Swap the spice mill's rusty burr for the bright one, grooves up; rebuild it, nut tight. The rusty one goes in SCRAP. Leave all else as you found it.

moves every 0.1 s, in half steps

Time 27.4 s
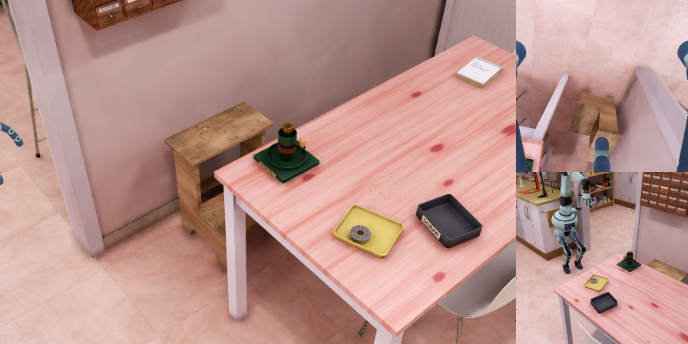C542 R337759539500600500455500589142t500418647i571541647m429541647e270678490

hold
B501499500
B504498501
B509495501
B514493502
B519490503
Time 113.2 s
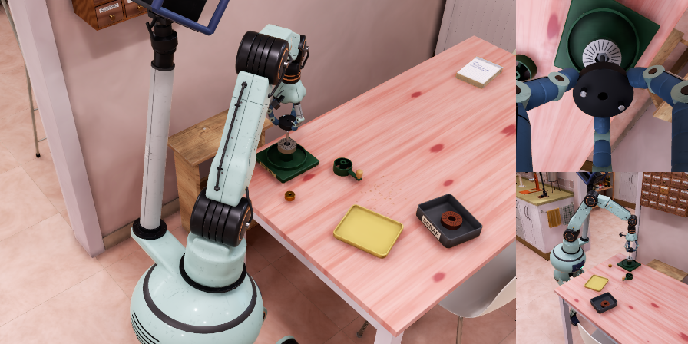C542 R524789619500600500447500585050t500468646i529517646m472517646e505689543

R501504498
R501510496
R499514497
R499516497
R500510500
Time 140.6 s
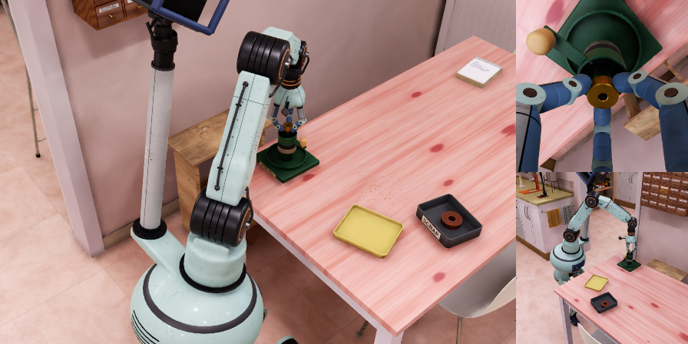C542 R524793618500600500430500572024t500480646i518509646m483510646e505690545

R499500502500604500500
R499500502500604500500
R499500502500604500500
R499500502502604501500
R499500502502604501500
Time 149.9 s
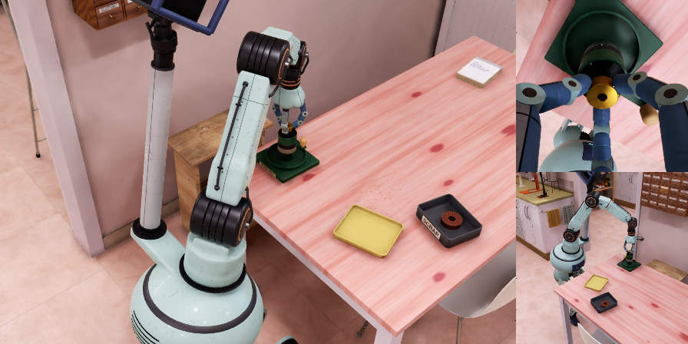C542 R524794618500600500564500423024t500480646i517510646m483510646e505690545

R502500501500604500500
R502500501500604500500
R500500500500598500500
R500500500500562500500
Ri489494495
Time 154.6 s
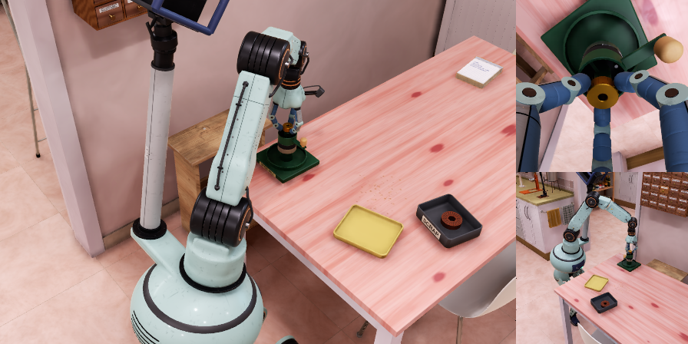C542 R524794619500600500457500410027t500479647i519511647m481511647e505690545

R500500500500554500500t500505500m500499499
R500500500500586500500t500503498i493497497m505496497
R500502500500600500500t500506497i488494496m509493495
R500500500500602500500t500507496i487493495m511492495
R500500500500604500500t500508496i487493494m511492494
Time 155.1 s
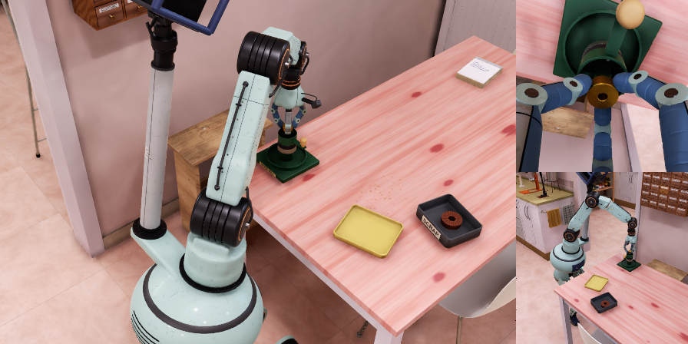C542 R524794618500600500407500464024t500481647i518510647m483511647e505690545

R500500500500604500500t500510496i486493494m512492494
R500500500500606500500
R500500500500604500500
R500500500500602500500
R500500500500604500500
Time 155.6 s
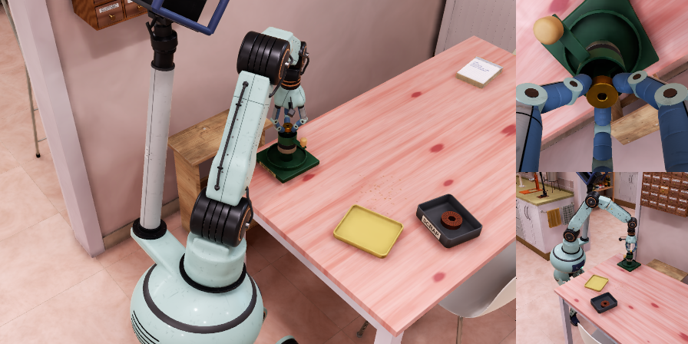C542 R524794618500600500417500556024t500481647i518510647m483511646e505690545

R500500500500606500500
R500500500500604500500
R500500500500604500500
R500500500500604500500
R500500500500604500500
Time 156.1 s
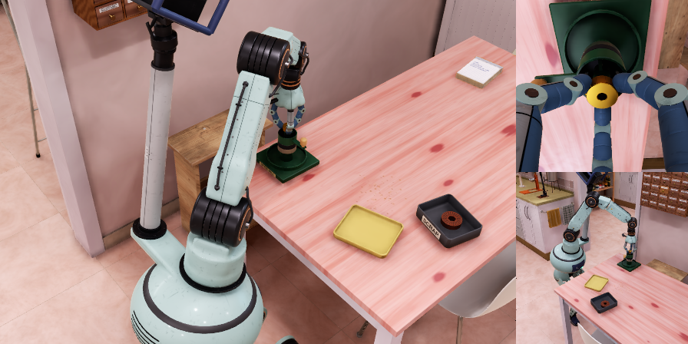C542 R524794618500600500502500600024t500481647i518510647m483511646e505690545

R499500502500604500500
R499500502500604500500t500510495i487494494m511491494
R500500500500602500500
R500500500500604500500
R500500500500604500500
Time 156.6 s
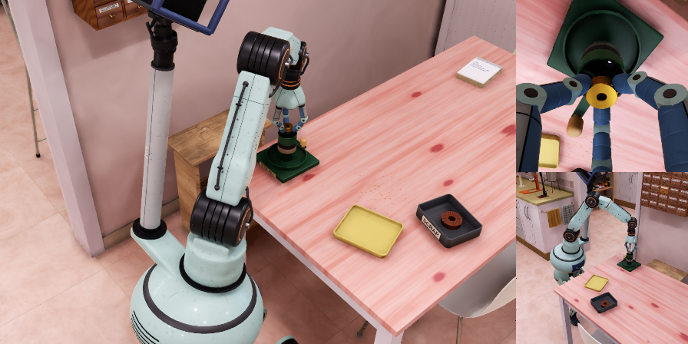C542 R524794618500600500584500555024t500481646i517510646m483510646e505690545

R500500500500604500500
R500500500501604498500i488493494
R500500500501604498500
R500500500500604500500
R500500500500604500500
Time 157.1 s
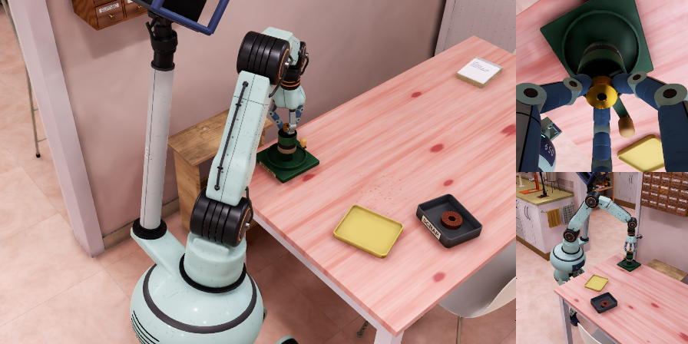C542 R524794618500600500592500461024t500481646i517510646m483510646e505690545

R499500502500604500500
R499500502502604501500
R500500500502602501500
R500500500500604500500i489492495m512492494
R499500502500598500500
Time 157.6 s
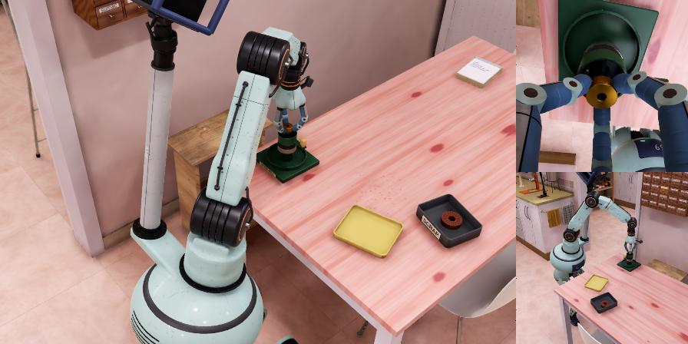C542 R524794618500600500519500402024t500481646i517510646m483510646e505690545

R499500502500560500500
R502500501500522500500
hold
Rt500509496i490493495m510492495
Rt500507497i492495496m508494496
R499500502500498500500t500503499i497498499m503498499
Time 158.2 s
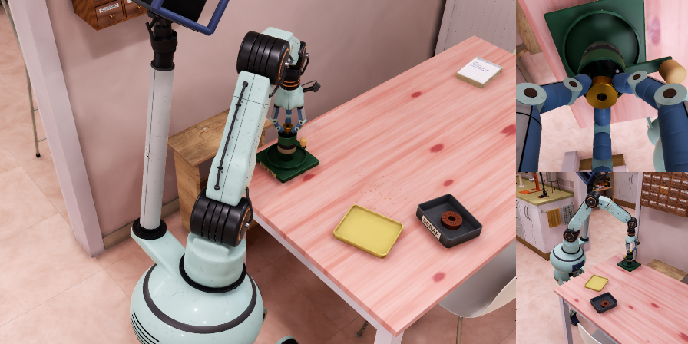C542 R524794618500600500492500400024t500481646i518510647m483510647e505690545

R499500502500490500500t500499500i501500500m499501500
R502500501500454500500t500497500i503501500m497501500
R502500501500416500500t500495500i504501500m496502500
R500500500500398500500
R498500499500394500500t500498500i502502500
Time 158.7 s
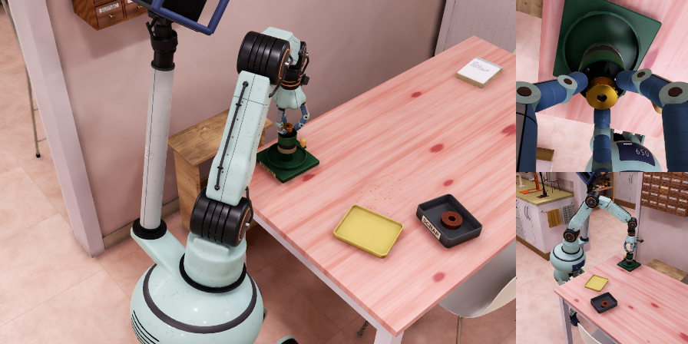C542 R524794619500600500553500415034t500475646i522512647m478513647e505690545

R500500500500396500500
R500500500500396500500
R500500500500396500500t500499500
R500500500500394500500
R500500500500394500500
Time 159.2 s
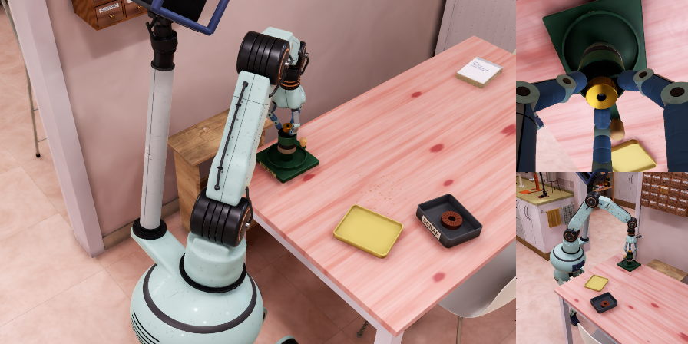C542 R524794619500600500600500497035t500475646i522513647m478513647e505690545

R500500500500396500500
R500500500500394500500
R500500500498394499500
R500500500498394499500
R500500500500396500500
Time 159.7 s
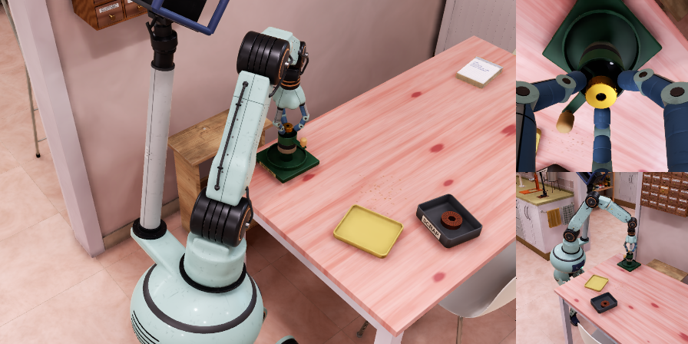C542 R524794619500600500557500582035t500474646i522513647m478513647e505690545

R500500500500394500500
R500500500500394500500
R500500500500394500500
R500500500500394500500
R500500500498394499500
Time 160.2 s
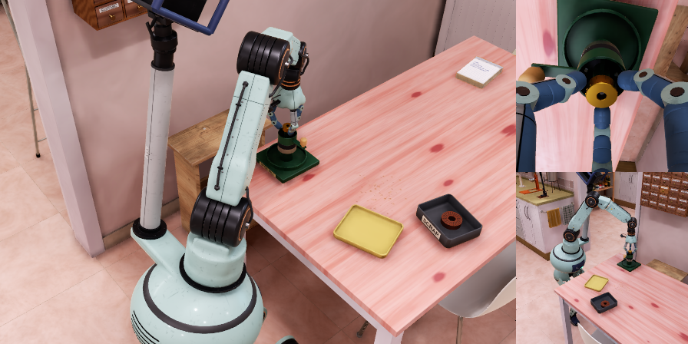C542 R524794619500600500462500593035t500474646i522513647m478513647e505690545

R500500500498396499500
R500500500500396500500
R500500500500396500500
R500500500500394500500
R500500500500394500500
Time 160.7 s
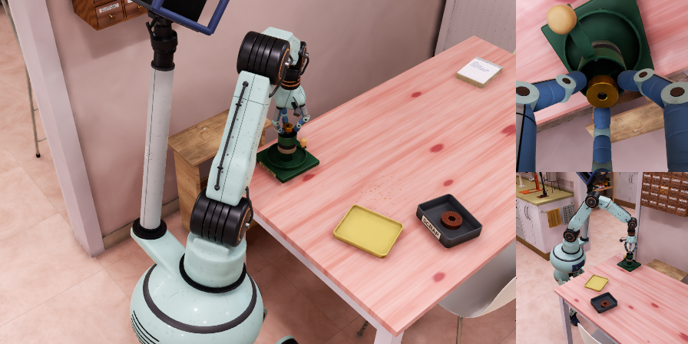C542 R524794619500600500402500519035t500474646i522513647m478513647e505690545

R500500500500396500500
R500500500500396500500
R500500500500396500500
R500500500500396500500
R500500500500394500500
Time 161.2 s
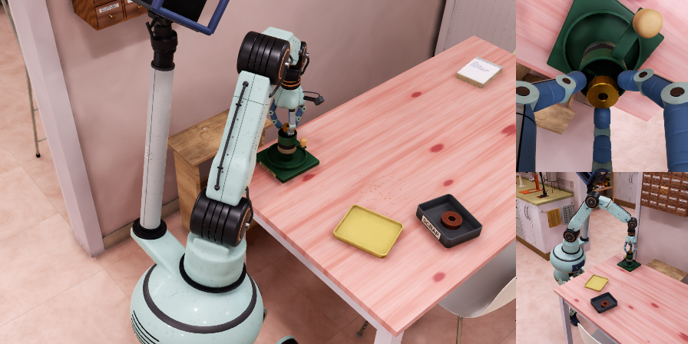C542 R524794619500600500430500429035t500474646i522513647m478513647e505690545

R500500500500402500500
R500500500500440500500
R500500500500478500500
hold
hold
Rt500505500i495497500m505497500
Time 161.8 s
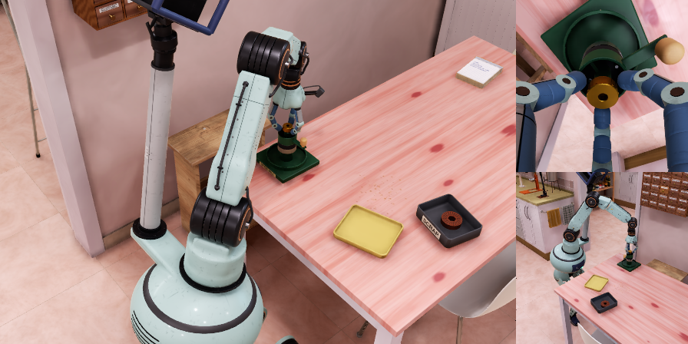C542 R524794619500600500460500408035t500475646i522513647m478513647e505690545

R500500500500502500500
R500500500500508500500t500505500i495497500m505497500
R500500500500520500500t500505500i495497499m505497499
R500500500500556500500t500502499i495498498m505497498
R500500500500590500500t500507496i489494494m511493494
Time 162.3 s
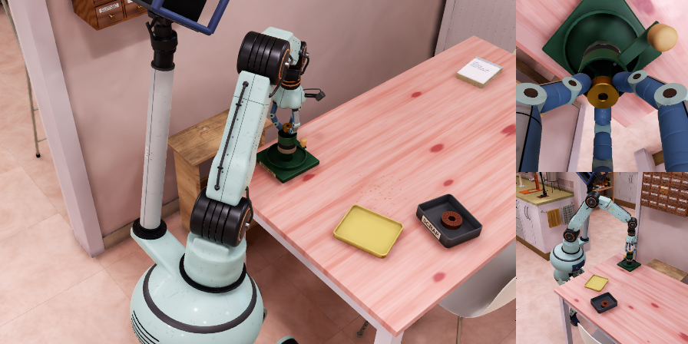C542 R524794619500600500435500424025t500479647i518510647m483511647e505690545

R500500500500606500500t500512494i483492491m516489491
R500500500500610500500t500514494i481491490m517488490
R500500500500608500500t500513494i481492490
R500498500500610500500
R499498502500610500500
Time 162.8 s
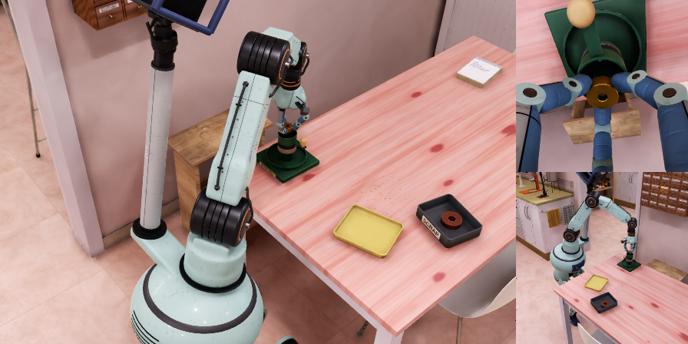C542 R524794618500600500401500516023t500481646i518508646m484510646e505690545

R499500502500610500500
R499498502500610500500
R499498502500610500500
R499498502500610500500
R499498502500608500500i481494490
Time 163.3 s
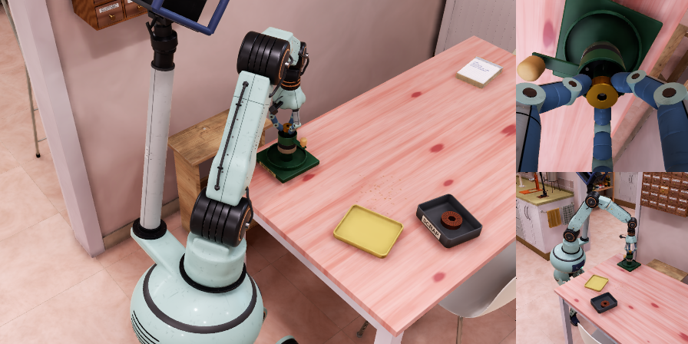C542 R524794618500600500464500593023t500480646i518508646m484510646e505690545

R499498502500610500500
R501498503500610500500
R502498501500610500500
R502498501502608501500
R502498501503610499500
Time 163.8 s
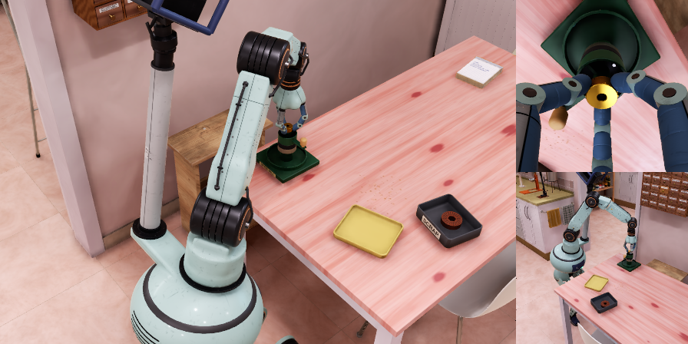C542 R524794618500600500561500579023t500480646i517508646m484510646e505690545

R502498501500610500500i481495491m516488490
R501498503500610500500
R502498501500608500500t500511495i483497493m513489492
R500498500500598500500t500512495i481497492m514488491
R500498500500588500500t500513494i480498491m515486490
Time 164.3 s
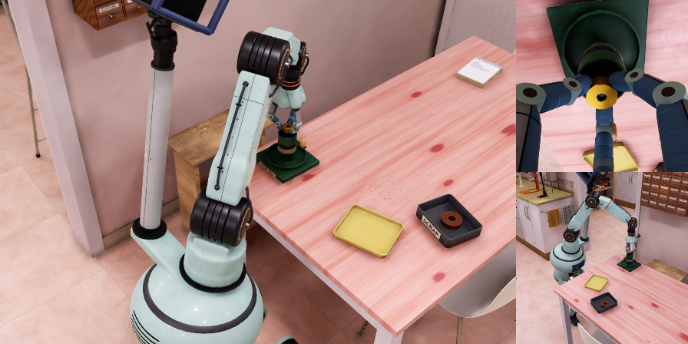C542 R524794619500600500600500495023t500481646i518506646m485512646e505690545

R500498500500578500500i479499491m514484490
R500498500500574500500i479501491m513482490
R500498500501566498500
R501498498501556498500i477503491m512480490
R501498498500534500500i477505491m511478490
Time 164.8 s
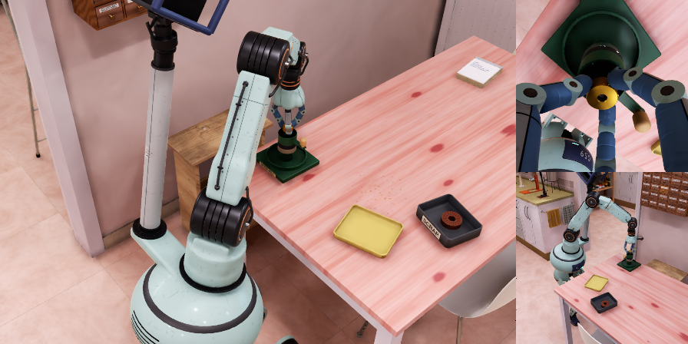C542 R524794619500600500580500440023t500481646i519504646m486515646e505690545

hold
Rm509476489
hold
Rt501509496i483501493m510484492
Rt500503498i494501498m503494498
R500496500t500499500i501501500m499501500
Rt500497500i502503500m497501500
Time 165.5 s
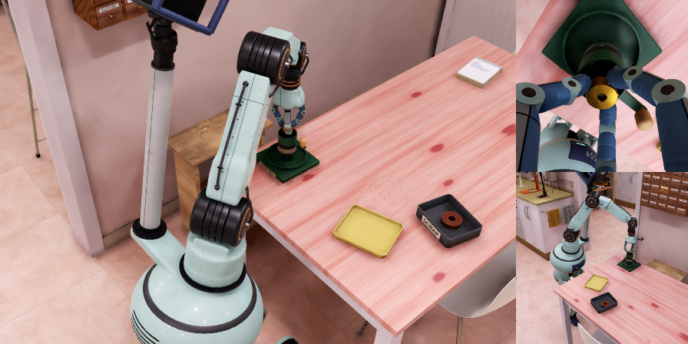C542 R524794619500600500579500438025t500480646i520503646m486516646e505690546

R500496500t500495500i504504500m495502500
R501492498t500482500i514513500m483506500
R500486500i514514500m482505500
R500474500i509511500m487502500
R500462500t500497500
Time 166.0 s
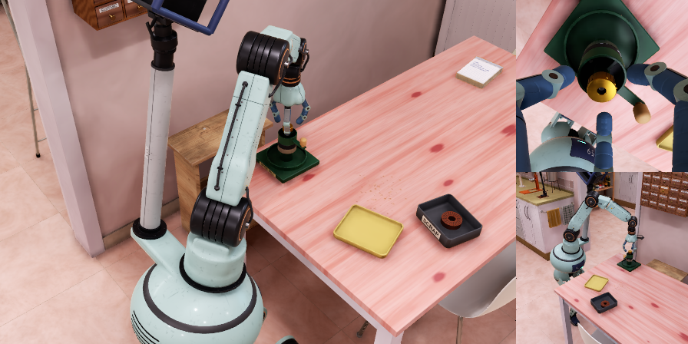C542 R524791619500600500578500438060t500462646i533517646m468521647e505689544

R500446500m498499500
R500438500
R500448500
R500464500
R500484500
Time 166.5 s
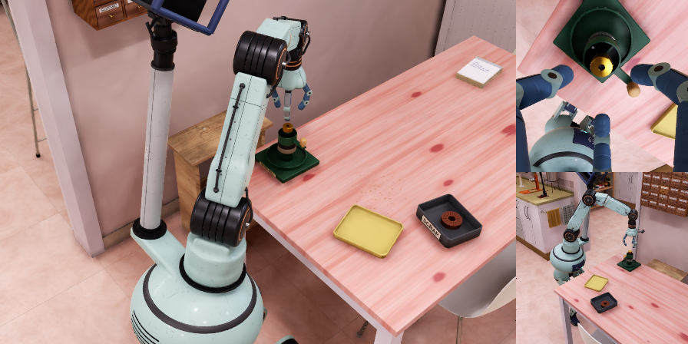C542 R524777618500600500578500438062t500461646i534519646m467520647e503687540

hold
hold
hold
hold
hold
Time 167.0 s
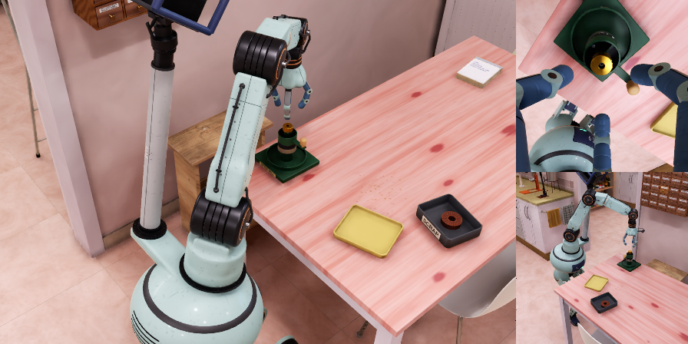C542 R524777618500600500578500438062t500461646i534519646m467520647e503687540

hold
hold
hold
hold
hold
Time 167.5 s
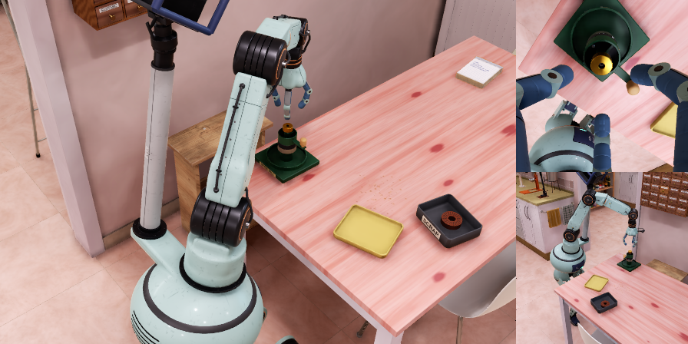C542 R524777618500600500578500438062t500461646i534519646m467520647e503687540

done
